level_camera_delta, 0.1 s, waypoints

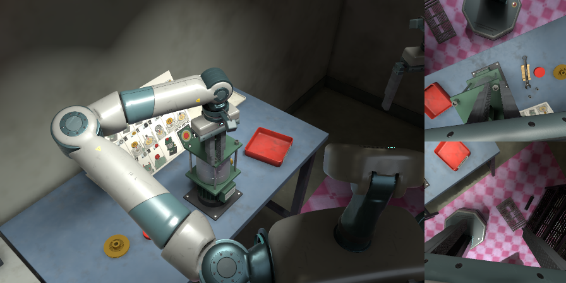R 548 669 854, 0 100 1, 99 0 14, 128. L 9 820 784, 0 100 1, -82 1 -57, 21. Base. Camera 1088, 0 69 72, 100 0 0

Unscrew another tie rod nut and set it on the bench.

R500500500499500500500 L500501500500596501500 B500500500
